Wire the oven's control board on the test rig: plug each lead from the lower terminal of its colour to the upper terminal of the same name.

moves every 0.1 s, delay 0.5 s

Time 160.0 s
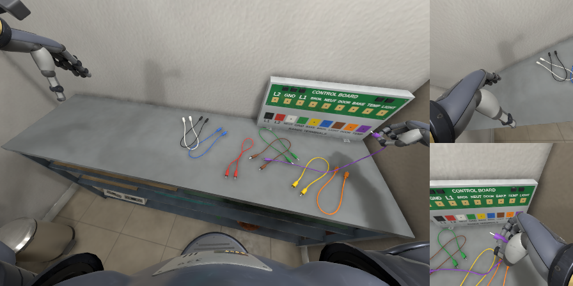C552 R639594327455583534561501579001t520534607i518556609m506545563r490544556l478542551e627593223 L406551341500600500503500400096t515512623i521394624m504394625r487393622l472396602e370557269 E498552

R519514514500520499500
R518514514500520499500t501514492i503485490
R518515514500519500500
R517516515500519500500
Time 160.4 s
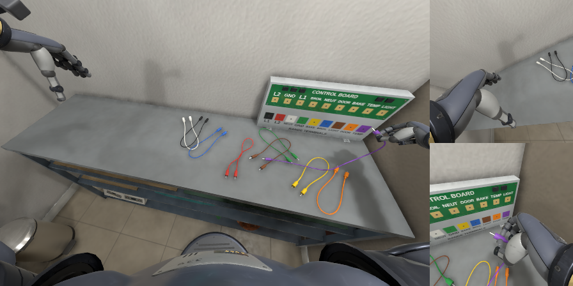C552 R648599334467583545581500559001t520534607i519557609m506545563r490544556l478542551e627592226 L406551341500600500503500400096t515512623i521394624m504394625r487393622l472396602e371557269 E498552

R517516515500519500500i503486491
R517517514500519500500
R516518514499519500500
R516518514499519500500t500516491i503484489
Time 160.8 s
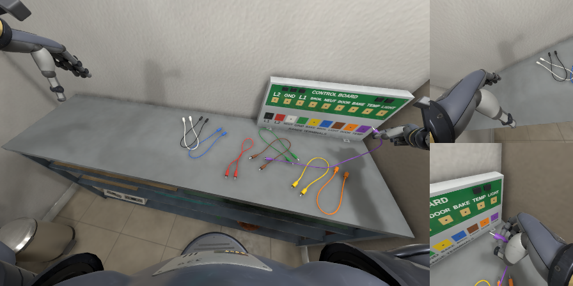C552 R657605340482583552594500533001t520534607i519556609m506545563r490544556l478542551e628591231 L406552341500600500503500400096t515512623i521394624m504394625r487393622l472396602e370557269 E498552

R518520516500519499500t500514492i503486490
R519524518500517500500t500516491i503484489
R518524518500511500500t502519489i504482487
R517523516500505499500t502521486i505479484
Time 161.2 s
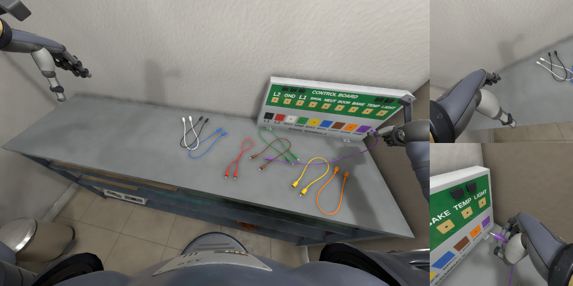C552 R665612347496583555600500506001t520534607i519557609m506545563r490544556l478542551e628592241 L406552341500600500503500400096t515512623i521394624m504394625r487393622l472396602e370557269 E498552

R513519512500502499500t502524484i505477482
R509513509t502526481i506475479
R505507504
Rt502523485i505478483m500501499r500500499l500500499
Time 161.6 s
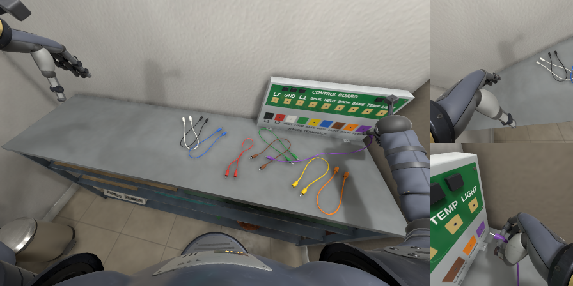C552 R673621353511584553598501479001t519534607i519557609m506545563r490544556l478542551e623595256 L406552341500600500503500400096t515512623i521394624m504394625r487393622l472396602e370557269 E498552

Rt501518489i504481487m500501498r500501498l500501499
Rt500514492i503485490
Rr500500499
Rm500500501r500499500l501499501
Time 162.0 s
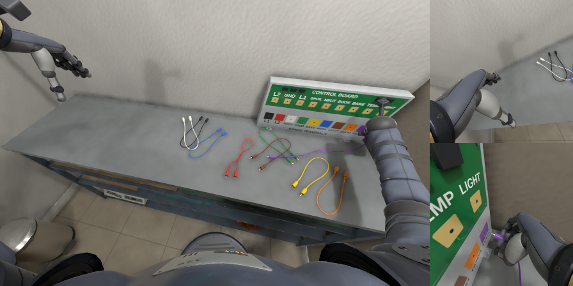C552 R679629359514584553596500474001t519535606i519556609m506545563r490544556l478542551e619596265 L406552341500600500503500400096t515512623i521394624m504394625r487393622l472396602e370557269 E498552

hold
hold
hold
hold
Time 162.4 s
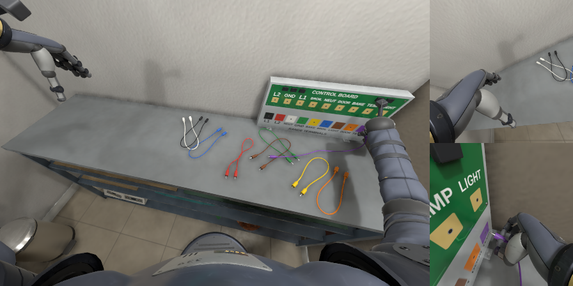C552 R679630359514584553597500474001t519535607i519557609m506546561r490544555l478543550e619596265 L406552341500600500503500400096t515512623i521394624m504394625r487393622l472396602e370557269 E498552

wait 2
R502504503
R503509506
R502507507
R502502506
R501500504
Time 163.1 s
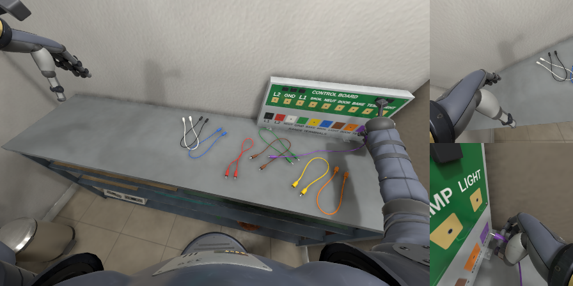C552 R679630359514584553597500474002t519534607i519556609m506546562r490543555l478542550e619596265 L406552341500600500503500400096t515512623i521394624m504394625r487393622l472396602e370557269 E498552

R501500503
hold
R500499502
R500500502t501514492m500499501r500500501
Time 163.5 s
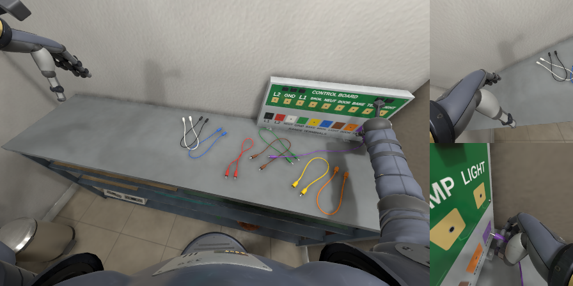C552 R680632361514584553597500474002t519534607i519556609m506546562r490543555l478542550e618596268 L406552341500600500503500400096t515512623i521394624m504394625r487393622l472396602e370557269 E498552

hold
R501499500
R501497500t502517490i503483488
R501497500t502520488i504481486
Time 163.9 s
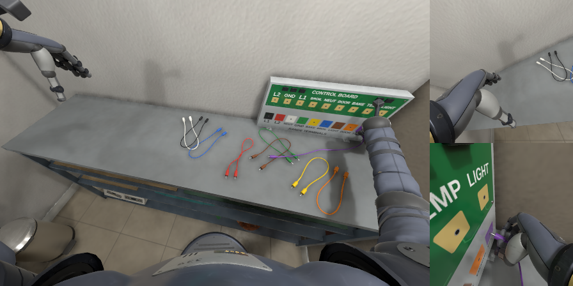C552 R681632363514584553597500474002t518534607i519557609m506546562r490543555l478542550e617596270 L406552341500600500503500400096t515512623i521394624m504394625r487393622l472396602e371557269 E498552

R500497500t502516491i503484489m500500499r500500499
R500497501t502517490i503483488e503496499
R501497501t503520488i504481486e503496500
Rt503523485i505478483
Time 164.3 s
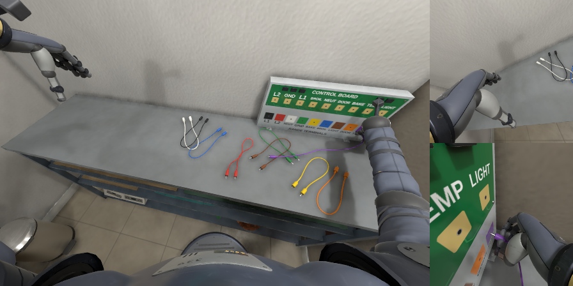C552 R681632363514584553597500474001t518534607i519556609m506545563r490543556l478542551e617596270 L406552341500600500503500400096t515512623i521394624m504394625r487393622l472396602e371557269 E498552

Rt504525482i505476480m500500501
Rt504528480i506474478
Rt505529478i507473476
hold
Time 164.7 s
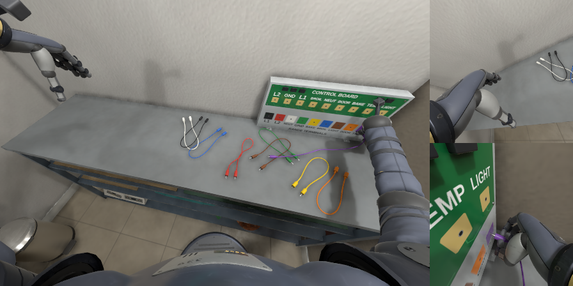C552 R681631363514584553597500474001t518534606i519556609m507545562r490543556l478542551e618595270 L406552341500600500503500400096t515512623i521394624m504394625r487393622l472396602e370557269 E498552

hold
hold
R501497501t504525482i506475479
R501495502t504523484i506476481
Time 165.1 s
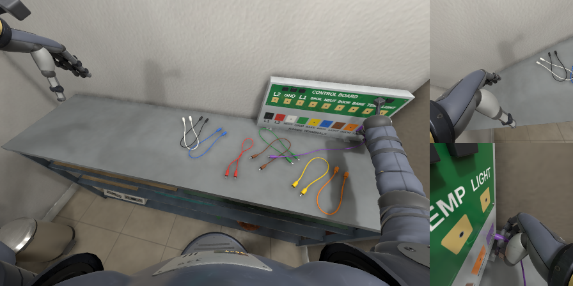C552 R681631363514584553597500474001t518535606i519557609m506545563r490543555l478542551e618594270 L406552341500600500503500400096t515512623i521394624m504394625r487393622l472396602e370557269 E498552

R501494503500499500500t504522485i506478483
R501495505501499500500t504521486
R501495506502500500500i505479484
R501496508503501499500t504520487i505480485
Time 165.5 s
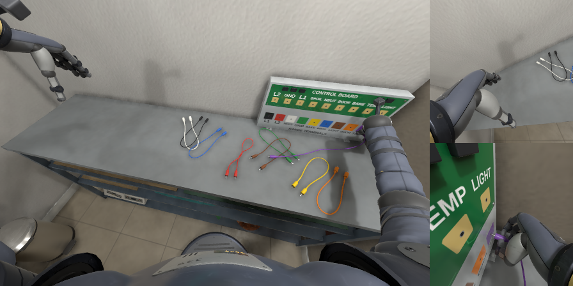C552 R681631363514584553597500474001t518535607i518557609m506545563r490543555l478542551e618595270 L406552341500600500503500400096t515512623i521394624m504394625r487393622l472396602e370557269 E498552

R501497508504502499500
R501498509505502499500t504519488
R501499509504502499500
R501499510504502499500
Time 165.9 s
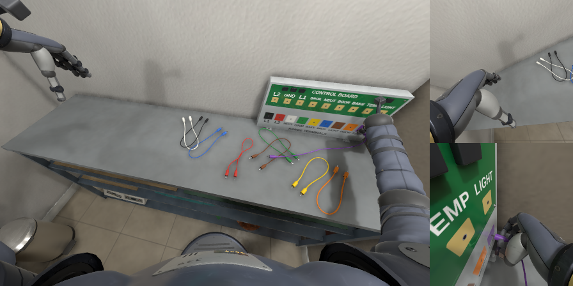C552 R681630364514584553597500475001t517535607i518557609m506545563r490543555l478542551e618594271 L406551341500600500503500400096t515512623i521394624m504394625r487393622l472396602e370557269 E498552

R501499510
Rt505519489i505481486
R500499507
hold
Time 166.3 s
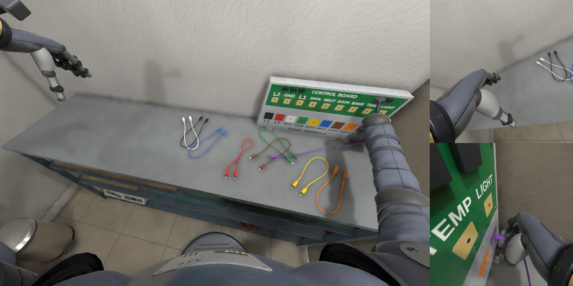C552 R681629366516581556596500472001t516535606i518557609m506545563r490543555l478542551e617594272 L406551341500600500503500400096t515512623i521394624m504394625r487393622l472396602e371557270 E498552

hold
hold
hold
Rt504516491i504483488
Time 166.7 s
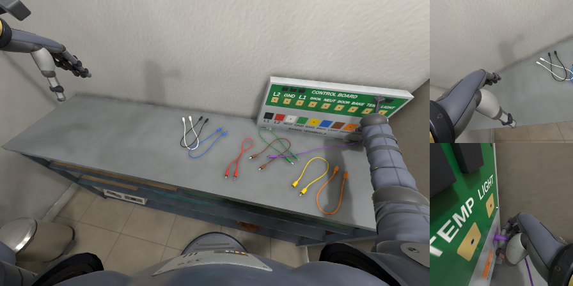C552 R682629367518580558595500470001t515535606i518557609m506545563r490543555l478542551e616595273 L406551341500600500503500400096t515512623i521394624m504394625r487393622l472396602e371557270 E498552

Rt504514492i504485490
Rt504513493i503486491
Rt504512494i503487492
R500499505t504511494
R499499504t503508496i502490494
R499499503t501503499i501496499
Rt500499500i500501500
Rt500498500i500502500
R499500503t500496501i500503499
R500500501t500495500i500503499 L500500501
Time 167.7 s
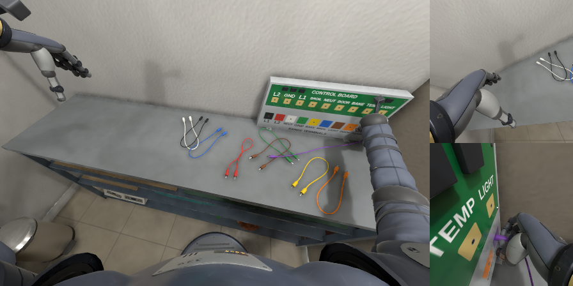C552 R682629367518580558595500470001t515535606i518557609m506545563r490543555l478542551e616595273 L406551341500600500503500400096t515512623i521394624m504394625r487393622l472396602e371557270 E498552

Rt501497500i499506499m500499505r500498504l500499504
R501500499t502499500i499505499m500498507r500499503l500499503 L501500500
R500499497t502497500i499505499m500498508r500498507l501498506
R496493491i500502500m500500506r500499504l500500503
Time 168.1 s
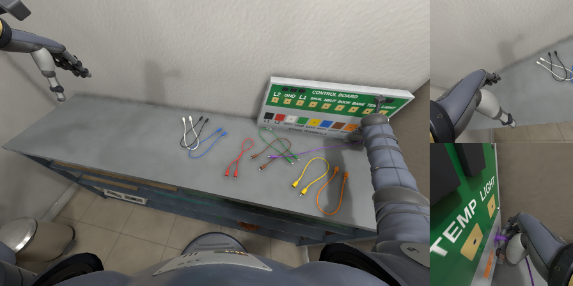C552 R682629367518579558596500471003t515534606i518559609m506545563r490543555l478542551e616594273 L406552341500600500503500400096t515512623i521394624m504394625r487393622l472396602e370557269 E498552

R489486484m500501504l500500503
R481483474499502501500r500500502l500500502
R473484467499504501500r500500502
R468487463499504500500m500500501r500500502 L498499499
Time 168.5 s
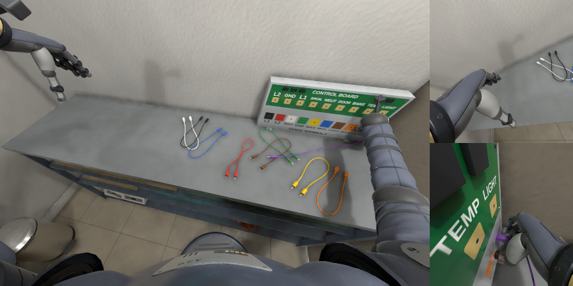C552 R681629368518579558596500471010t515529606i518564608m507544566r490542558l478541553e616594273 L406552341500600500503500400096t515512623i521394624m504394625r487393622l472396602e371557269 E498552

R465492461499505500500r500500502l501500501e507507462
R464496460499505501500r500500502
R464500459499505501500
R463504460499506501500l500499501
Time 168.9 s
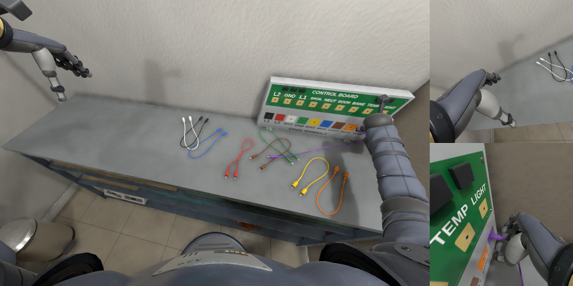C552 R677624361518580558595500470014t517527606i517567608m506544573r490541563l478540557e619596264 L406552341500600500503500400096t515512623i521394624m504394625r487393622l472396602e371557269 E498552

R463507461499506500500e493512473
R463510462499506500500e492511474
R463513462498505501500e489512475
R465517465498505501500e487514478
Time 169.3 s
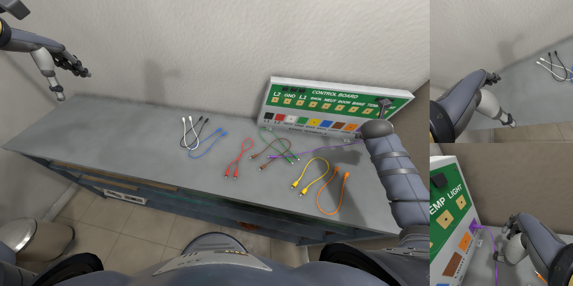C552 R665620347522580556593500464014t517527606i517567608m506544574r490540565l479540559e622600249 L406551341500600500503500400096t515512623i521394624m504394625r487393622l472396602e371557269 E498552

R468521470499505501500e486513481
R476524479499504501500
R484525488499503500500 L501500500
R492521497
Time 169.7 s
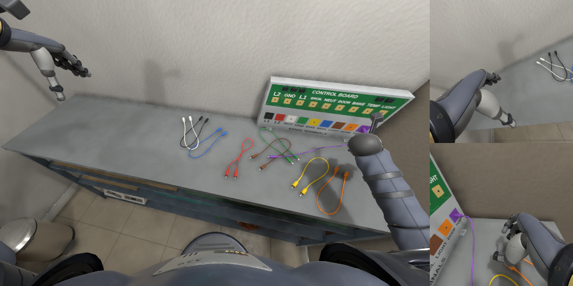C552 R647622328526581553590500456014t517527606i517567608m506544574r490540566l479539560e619605236 L406551341500600500503500400096t515512623i521394624m504394625r487393622l472396602e371557269 E498552

R499515502
R501508503 L500500500
hold
hold
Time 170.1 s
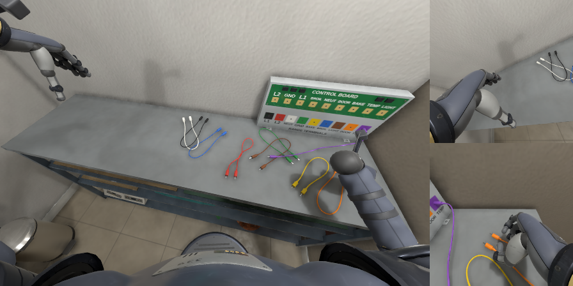C552 R634630315529582550587500450014t517527606i517567608m506544574r490540566l479539560e614610228 L406551341500600500503500400096t515512623i521394624m504394625r487393622l472396602e371557269 E498552

hold
hold
R503505507
R506510514500499501500
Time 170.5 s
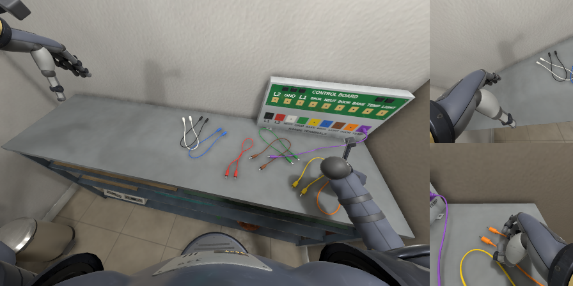C552 R632637315530582549586500449014t517527606i517567608m506544574r490540566l479539560e611613227 L406551341500600500503500400096t515512623i521394624m504394625r487393622l472396602e371557269 E498552

R507512518e500501513
R507512517e500501513
R506511514e499502511
R504510511e498502509
R502509507
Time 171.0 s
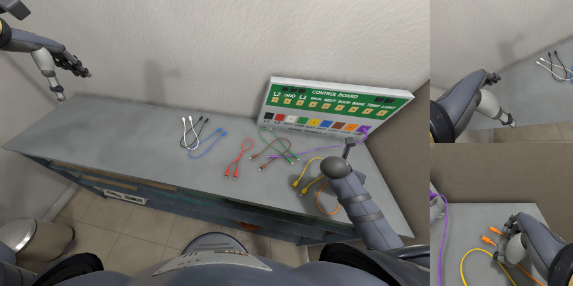C552 R633638316530582549586500449014t517527606i517567608m506544574r490540566l479539560e611613228 L406551341500600500503500400096t515512623i521394624m504394625r487393622l472396602e371557269 E498552

R502508504
R500507503
R497505502
R497505502
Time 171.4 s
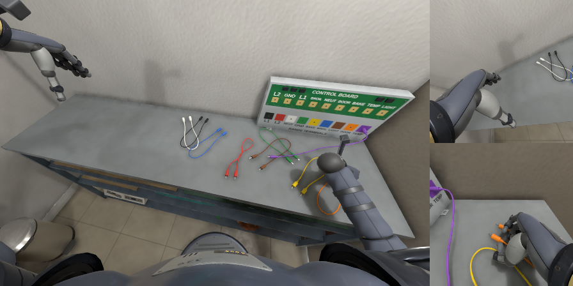C552 R636643323529582549586500449014t517527606i517567608m506544574r490540566l479539560e610614233 L406551340500600500503500400096t515512623i521394624m504394625r487393622l472396602e370557269 E498552

R498504501
R499502501
R499501500
hold
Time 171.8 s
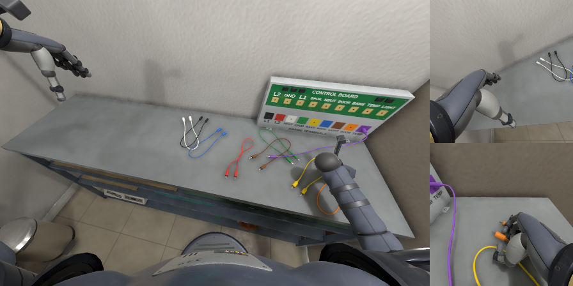C552 R636647326529582549586500450014t517527606i517567608m506544574r490540566l479539560e609615235 L406551341500600500503500400096t515512623i521394624m504394625r487393622l472396602e370557269 E498552

Rt500504501i500496500
Ri500495500
Rt500504500i500495500
Ri501495500
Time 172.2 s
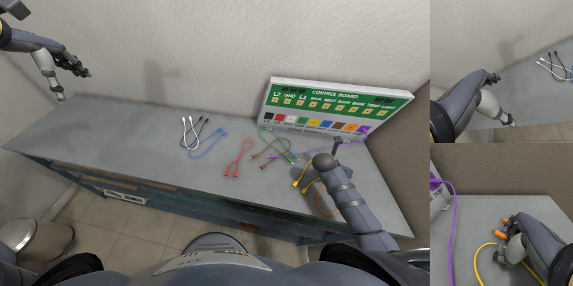C552 R635649326529582549586500450014t517527606i517567608m506544574r490540566l479539560e608615236 L406552341500600500503500400096t515512623i521394624m504394625r487393622l472396602e371557269 E498552

Rt500502500i501495500
Rt500502500i501495500
Rt500503500i500495500
Rt500502500i500499500
